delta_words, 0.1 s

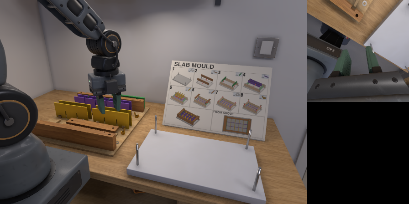R -131 261 573, 1 100 0, 88 0 47, 36. Base. Camera 463, 0 39 92, 100 -1 0

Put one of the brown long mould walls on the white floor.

R left 39 down 16 away 23 ccw 10 B500500500
